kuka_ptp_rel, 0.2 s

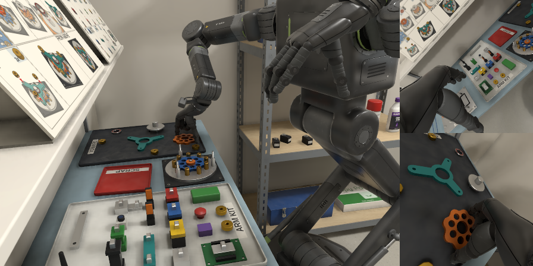R joints 79 63 -121 130 33 -95 149, 311 -343 746, 0 0 -100, 39 -92 0, 65, tips 15 -8 124, 15 101 125, 6 43 74, -10 40 66, -21 39 60. L joints 62 90 -27 144 96 -77 33, 302 262 1053, -1 0 -100, -91 41 1, 96, tips 15 12 123, 21 -106 124, 4 -106 125, -13 -107 122, -28 -104 102. Torso joints 261. Base. Camera 648 648 1185, -34 -86 -38, -92 38 -4

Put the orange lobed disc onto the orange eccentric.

R: GRIP(49.7)
R: SET_thumb({thumb_x 0.2, thumb_y 12.2, thumb_z -0.8})
R: SET_index({index_x -0.5, index_y -9.8, index_z -0.1})
